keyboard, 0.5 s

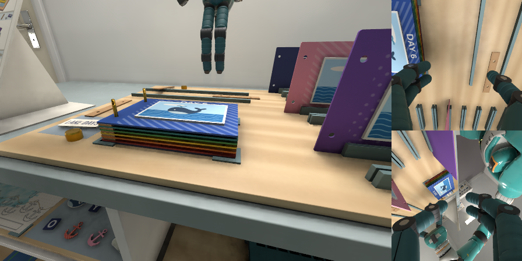R 242 -102 200, -79 57 -20, -21 -57 -80, 28, tips 0 -23 145, 12 22 147, -12 22 147. L 44 14 365, 2 100 0, 23 0 97, 87, tips 0 57 146, 12 -47 147, -12 -48 147. Base. Head 13 25. Camera 898, 0 42 91, 100 0 0

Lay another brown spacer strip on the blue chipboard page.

R> d54 f6 s46 i19 q1 l5 L> d59 r1 w74 j1 x38 thumb 0 -15 0 index 0 18 0 middle 0 18 0
